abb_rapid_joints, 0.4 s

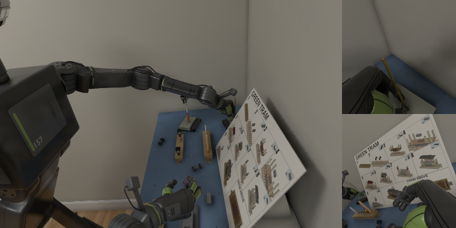R joints 39 46 -67 108 -141 11 -88, 462 -9 130, -5 94 -35, 100 5 0, 30, tips 15 24 124, 24 69 125, 6 69 126, -10 40 66, -21 39 59. L joints 64 45 -79 56 33 -56 114, 651 476 37, 38 -7 -92, -27 -96 -4, 4, tips 16 -30 124, 16 -54 125, 6 -45 63, -10 -43 56, -22 -42 51. Torso joints 462. Base. Camera 571 -480 635, -20 85 -49, 98 14 -14
T_ROB_R: MoveAbsJ [39.0,46.2,-67.2,108.5,-141.1,11.4,-87.8], vmax, fine, tool0;
T_ROB_R: g_MoveTo 30.1;
T_ROB_R: Set_thumb [15.0,24.1,124.0];
T_ROB_R: Set_index [24.1,68.9,125.1];
T_ROB_R: Set_middle [6.4,69.5,125.5];
T_ROB_R: Set_ring [-10.0,40.3,65.6];
T_ROB_R: Set_little [-21.3,38.7,59.1];
T_ROB_L: MoveAbsJ [63.7,44.9,-79.2,56.2,32.8,-56.5,113.6], vmax, fine, tool0;
T_ROB_L: g_MoveTo 4.0;
T_ROB_L: Set_thumb [15.7,-30.4,124.4];
T_ROB_L: Set_index [16.4,-53.7,124.9];
T_ROB_L: Set_middle [6.4,-45.1,62.6];
T_ROB_L: Set_ring [-10.4,-42.6,55.8];
T_ROB_L: Set_little [-21.9,-41.8,50.8];
Set_torso [461.5];
Set_base [0.0,0.0,0.0];

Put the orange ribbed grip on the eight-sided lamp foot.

T_ROB_R: MoveAbsJ [39.1,46.2,-67.3,108.4,-141.1,11.4,-87.9], vmax, fine, tool0;
T_ROB_R: g_MoveTo 30.3;
T_ROB_R: Set_thumb [15.0,24.2,124.0];
T_ROB_R: Set_index [23.9,68.5,125.1];
T_ROB_R: Set_middle [6.3,69.4,125.6];
T_ROB_R: Set_ring [-10.0,40.1,65.3];
T_ROB_R: Set_little [-20.9,38.8,59.1];
T_ROB_L: MoveAbsJ [63.7,43.8,-79.0,53.6,32.6,-56.4,113.7], vmax, fine, tool0;
T_ROB_L: g_MoveTo 0.1;
T_ROB_L: Set_thumb [15.6,-37.3,123.2];
T_ROB_L: Set_index [16.4,-50.6,123.9];
T_ROB_L: Set_middle [6.4,-45.2,62.6];
T_ROB_L: Set_ring [-10.7,-42.9,55.6];
T_ROB_L: Set_little [-21.3,-41.4,51.2];
